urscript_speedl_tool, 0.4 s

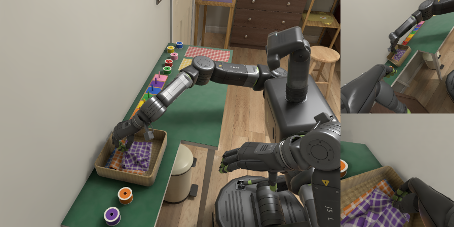R -182 732 619, -10 99 3, -99 -10 -10, 0, tips 16 40 125, 21 54 125, 5 52 123, -12 63 122, -28 65 109. L 193 515 350, 0 100 0, 81 0 -59, 96, tips 15 12 123, 21 -106 124, 4 -106 125, -13 -107 122, -28 -104 102. Base. Camera 1598, 0 67 75, 100 1 0

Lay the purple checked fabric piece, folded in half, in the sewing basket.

speedl(in_tool([-0.003, 0.007, 0.012, 0.00, 0.00, 0.04]), a=5) # right
rq_move(255) # right
set_thumb([0.000, 0.000, 0.000]) # right
set_index([0.000, 0.000, 0.000]) # right
set_middle([0.000, 0.000, 0.000]) # right
set_ring([0.000, 0.000, 0.000]) # right
set_little([0.000, 0.000, 0.000]) # right
speedl(in_tool([0.000, 0.000, 0.000, 0.00, 0.00, 0.00]), a=5) # left
rq_move(0) # left
set_thumb([0.000, 0.000, 0.000]) # left
set_index([0.000, 0.000, 0.000]) # left
set_middle([0.000, 0.000, 0.000]) # left
set_ring([0.000, 0.000, 0.000]) # left
set_little([0.000, 0.000, 0.000]) # left
set_base([0.000, 0.000, 0.000])
